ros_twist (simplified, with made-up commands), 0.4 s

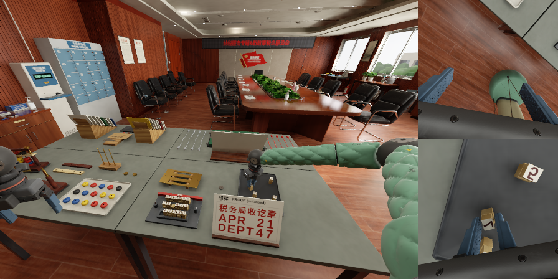R 709 -467 45, 0 0 -100, 10 -100 0, 24. L 594 431 293, 0 0 -100, 0 -100 0, 110. Camera 149 -26 732, 84 -25 -48, -28 -96 0

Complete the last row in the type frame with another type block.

right_twist: {linear: {x: -0.002, y: 0.000, z: -0.003}, angular: {x: -0.01, y: -0.02, z: 0.00}}
right_gripper: {position: 0.000}
left_twist: {linear: {x: 0.000, y: 0.000, z: 0.000}, angular: {x: 0.00, y: 0.00, z: 0.00}}
left_gripper: {position: 0.110}
